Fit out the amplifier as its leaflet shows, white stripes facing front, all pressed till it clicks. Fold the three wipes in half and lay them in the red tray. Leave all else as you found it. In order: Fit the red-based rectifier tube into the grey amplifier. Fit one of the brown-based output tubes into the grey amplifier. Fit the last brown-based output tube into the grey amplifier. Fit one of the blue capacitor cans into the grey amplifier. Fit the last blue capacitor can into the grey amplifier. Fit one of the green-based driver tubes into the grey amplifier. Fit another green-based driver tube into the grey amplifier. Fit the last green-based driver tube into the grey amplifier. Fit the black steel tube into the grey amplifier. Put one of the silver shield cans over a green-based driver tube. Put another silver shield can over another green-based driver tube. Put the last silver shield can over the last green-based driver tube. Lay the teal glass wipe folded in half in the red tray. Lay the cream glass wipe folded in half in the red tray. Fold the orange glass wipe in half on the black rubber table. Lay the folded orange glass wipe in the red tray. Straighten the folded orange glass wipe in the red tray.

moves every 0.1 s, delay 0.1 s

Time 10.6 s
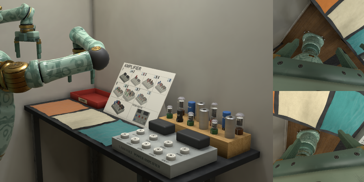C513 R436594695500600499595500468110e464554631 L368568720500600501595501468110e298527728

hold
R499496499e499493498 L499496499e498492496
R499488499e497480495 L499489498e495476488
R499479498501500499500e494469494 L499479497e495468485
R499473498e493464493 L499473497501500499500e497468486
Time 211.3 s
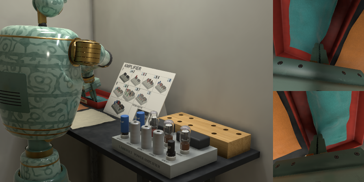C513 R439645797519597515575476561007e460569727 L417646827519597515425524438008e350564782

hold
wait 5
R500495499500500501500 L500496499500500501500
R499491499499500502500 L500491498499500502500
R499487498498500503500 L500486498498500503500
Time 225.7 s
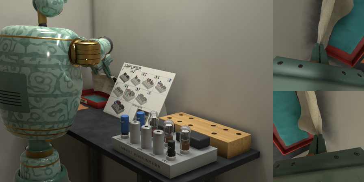C513 R461613814535589529569455557002e461553729 L437614845535589528431545443002e363553781

R503508502 L503507502501500499500
R502504501501500499500
hold
hold
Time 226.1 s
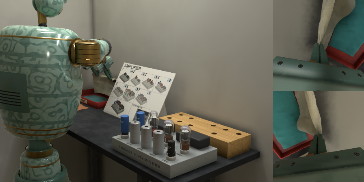C513 R462616815536588530568453556002e459556729 L437616846536589529432547444002e365556780

hold
hold
hold
hold
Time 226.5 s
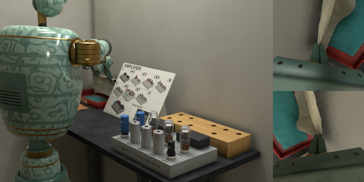C513 R462616815536588530568453556002e459556729 L437616846536588529432547444002e365556780

hold
hold
hold
hold
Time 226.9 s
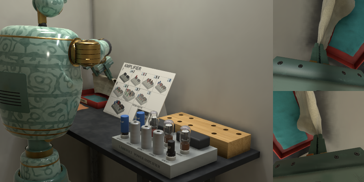C513 R462616815536588530568453556002e459556729 L437616846536588529432547444002e365556780

hold
R499502498 L499502499
R498505497499501500500 L498505498500500501500
R497509496499501501500 L496509497499500502500
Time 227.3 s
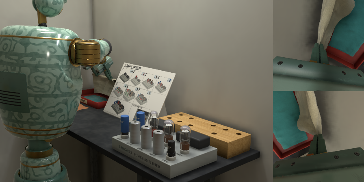C513 R461617815536588530568453556002e459556729 L437617845536589529432546444002e365557780

R495511496498500502500 L495511496
R494513495498500502500 L494513495499500502500
R493513494498500502500 L492514494498500502500
R491513493498500502500 L491513493498500503500
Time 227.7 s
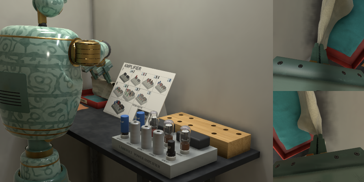C513 R459622813533590527570457557002e458559729 L435623843533590527430543443002e364559780

R491512492498500502500 L491512493498500503500
R491512492498500502500 L491511493498500502500
R491512492498500503500 L490512492498500502500e492499502
R491512492 L490512492498500502500
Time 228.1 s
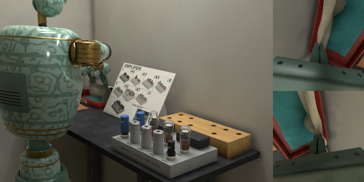C513 R455628810530592525571461558002e459561729 L431628840530592525429539441002e361560781

R491511491499500502500 L490511491499500502500
R490511491498500502500 L490511491499500502500
R490510492498500502500 L489510492499500502500
R490511492498500502500e499501500 L489510492498500502500
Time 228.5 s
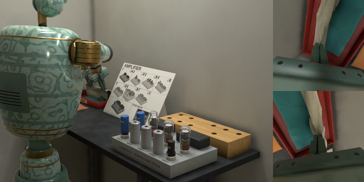C513 R451632807528593523572464559002e460563728 L427633837528593523428536441002e357560782

R490511491498500502500 L490511492498500502500
R490510491498500502500 L490511492498500503500
R490511491498500503500 L489511491498500503500
R490511491498500503500 L489511491498500503500
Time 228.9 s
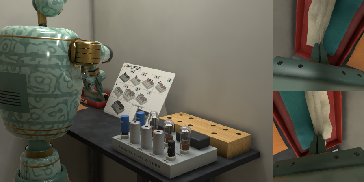C513 R448636804525595521573467560002e460563728 L423637834525595521427532440002e354561782

R489511491498500503500 L489511491498500503500
R489510491498500502500 L489510491498500503500
R490510491498500502500 L490509492498500503500
R490509492498500502500 L490509492498500502500
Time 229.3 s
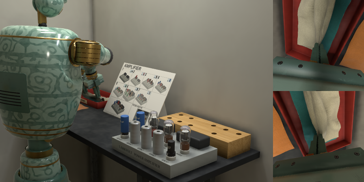C513 R443642800521596518574472561002e461566728 L419642830521596517425527439002e351562782

R491508493498500502500 L491508493498500502500
R493505494 L493506494
R495503495499500501500 L495503496499500501500
R498502497 L497501497
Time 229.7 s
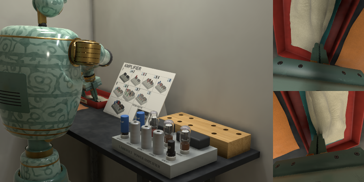C513 R440644797519597516575475562002e460568728 L416645828519597515425524438002e349563782

L499500499
hold
hold
hold
R500499499500500500515 L500499499500500500515
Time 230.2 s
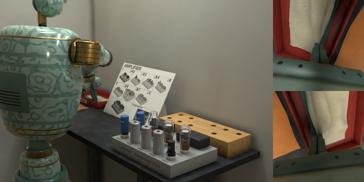C513 R440645797519597516575476562002e460568728 L415645828519597515425524438002e349563782

hold
hold
hold
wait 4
R499496500500500501500 L500496500500500501500
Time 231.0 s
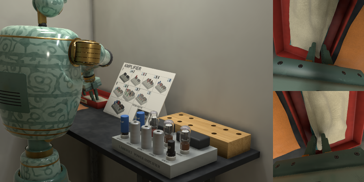C513 R440645797519597515575476562017e460568728 L415645828519597515425524438017e349563782

R499492499499500502500 L499492499499500502500
R499487499498500502500 L498487499498500503500
R498483498497500503500 L498483499497500503500
R498480499497500504500 L498480499497500503500
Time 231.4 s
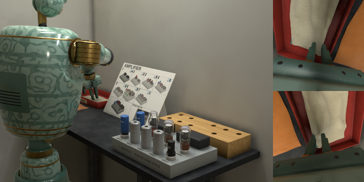C513 R439641797516598514575479562017e461567728 L415641827516598513424521438017e349562783

R498480498497500504500 L498480498497500504500e505486501
R498482498497500504500 L498481498497500504500
R497482498497500504500 L498482499497500504500
R498485499497500503500 L498485499498500503500
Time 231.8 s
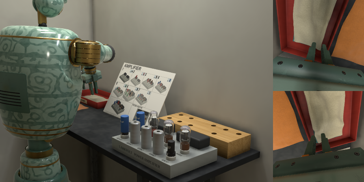C513 R439633797511599509576486563017e463563728 L414633827511599509424514437017e351556783

R499489499498500502500 L499489499498500503500
R499494499 L499494499
hold
hold
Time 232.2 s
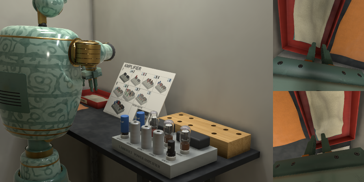C513 R438629796508599507577489563017e464561728 L414630827508599506423510437017e353554783

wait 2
B496501501
B485505502
B471510504
B459515505
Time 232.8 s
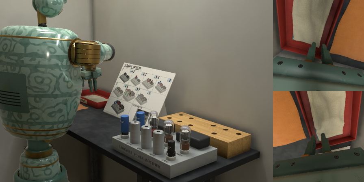C513 R437630795508599507577490563017e462561727 L412630826507600506423510436017e351554781

B452517506
B453516506
B460513506
B474509504
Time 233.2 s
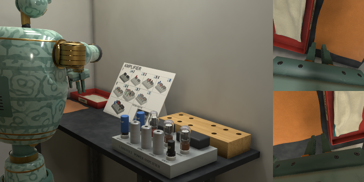C513 R420629782508599507575489565017e447561714 L395629812508599507424510435017e335554767

B489504502
hold
L502501501
hold
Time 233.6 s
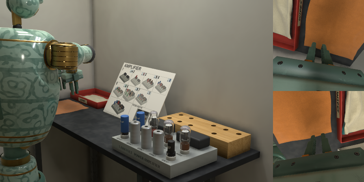C513 R414629777508599507575489565017e441561710 L389630807508599507425510435017e329554761

hold
hold
hold
hold
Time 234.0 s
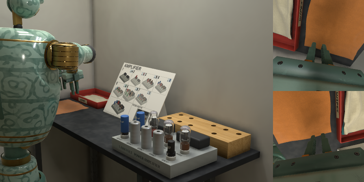C513 R414629777508599507575489565017e441561710 L389630807508599507425510435017e329554761

hold
R499499499500500500529 L499499499500500500529
R495501497499500501500 L496501497
R491503495499501502500 L493502494499501502500
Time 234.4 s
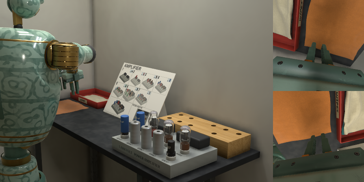C513 R414629777508599507575489565032e441561710 L389630807508600506425510435035e328554762

R484504493498501502500 L488504491498501503500
R480505491497501503500 L485505489497501503500
R478506490497501504500 L482506488497501503500
R479506490497501504500 L482506487497501504500
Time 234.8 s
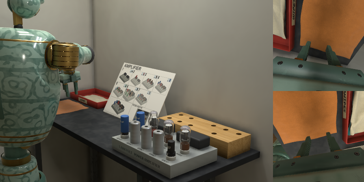C513 R407631774504600504576495564046e439563710 L384632803504600503424505435046e324554762

R482505491497501503500 L486505489497501503500
R487503493498501502500 L490503492498501502500
R494501496 L494502496
hold
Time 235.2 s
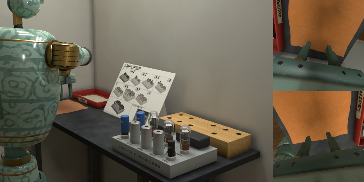C513 R401633771501600500577499563046e436564710 L379634799501600500423501436046e321554762

hold
hold
R500503500 L500503499
R500507500 L499507499
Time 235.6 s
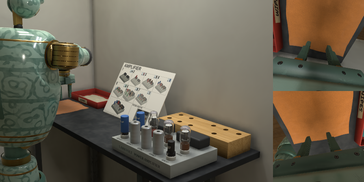C513 R400634771500600500577500563046e436564710 L378634799500600500423500437046e321554762

R499513500 L498512499
R499516500 L498515499
R499519499 L498519499
R501520499 L498520499
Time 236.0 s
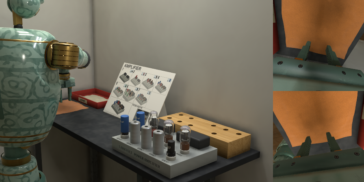C513 R400639771500600500577500563046e434567709 L378640799500600500423500437046e321557762

R501521500 L499520500
R500520500 L499520500e506509499
R499516500 L499517499
R500512500 L500512499
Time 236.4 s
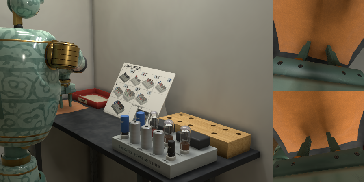C513 R400648771500600500577500563046e431572708 L377648799500600500423500437046e323562761

R500507499 L500507500
R500504499 L500504500
hold
hold
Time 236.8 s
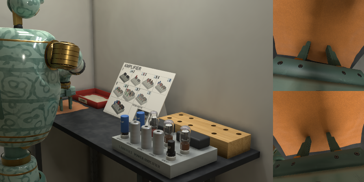C513 R400651771500600500577500563046e428574708 L377651799500600500423500437046e324564761

hold
R500501500
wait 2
R500501500500500500497 L500501500500500500497
hold
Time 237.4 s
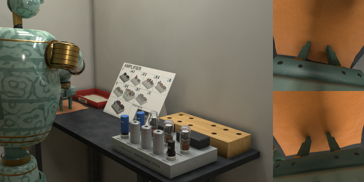C513 R400651771500600500577500563046e428574708 L377651799500600500423500437046e324564761

R500501500500500500497 L500501500500500500497
hold
R500501500501500500497 L500501500500500499497
hold
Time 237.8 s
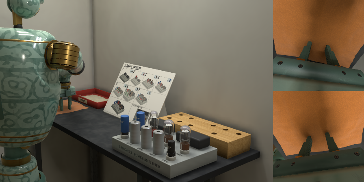C513 R400651770500600500577500564037e428574708 L377651799500600500423499437038e324564761

R501501501500500500497 L500501500500500500497
hold
R501501500500500499497 L500501500501500500497
hold
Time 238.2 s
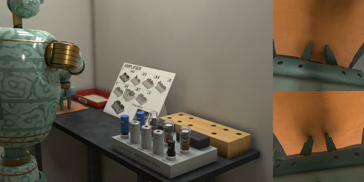C513 R400651771499600500577501564034e428575708 L377651799500600500423499436035e324564761

R501501500500500500497 L501501500500500499497
hold
R501501500501500500497 L501501500500500500497
hold
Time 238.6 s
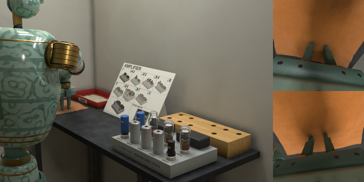C513 R400651771499600500577501564026e428574708 L377651799500600500423500436027e324564761

R501501500500500499497 L501501500500500499497
hold
R501501500500500500497 L500501500500500499497
hold
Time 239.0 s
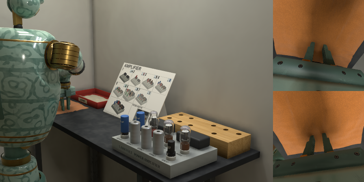C513 R400651771500600500577500564023e428574708 L377651799500600500423500436024e324564761

R501501501500501500497 L501501501501500500497
hold
R500501500500500499497 L500501500500500500497
hold
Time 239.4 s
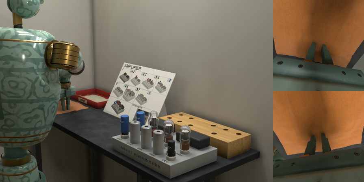C513 R400651771500600500578501563017e428575708 L377651799500600500423500436019e324564761

R501501500501500500497 L501501500500500500497
hold
R501501500500500500497 L500501500500500499497
L500501500
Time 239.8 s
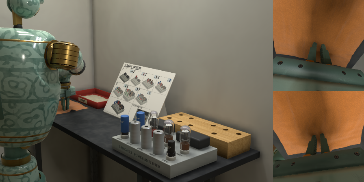C513 R400651771500600500577500563009e428574708 L377651799499600500423500436010e324564761

R501501500500500499497 L500501500500501500497
hold
L501501500500500500497
hold
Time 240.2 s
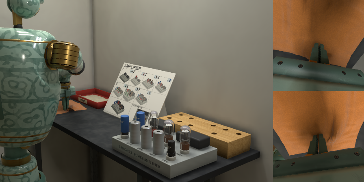C513 R400651771500600500577500563005e428574708 L377651799500600500423500437004e324564761

hold
R500501500500500500508
hold
R501501500500500500508
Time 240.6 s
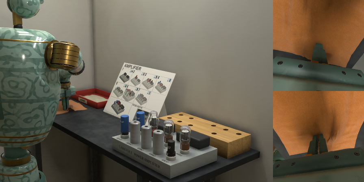C513 R400651771500600500577500563006e428574708 L377651799500600500423500436000e324564761

hold
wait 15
R500501500500500500505
hold
R500501499500500500505
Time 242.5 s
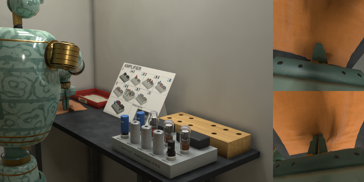C513 R400651771500600500577500563005e428574708 L377651799500600500423500436000e324564761

hold
R500501500500500500505
L500501500
R500501499500500500505
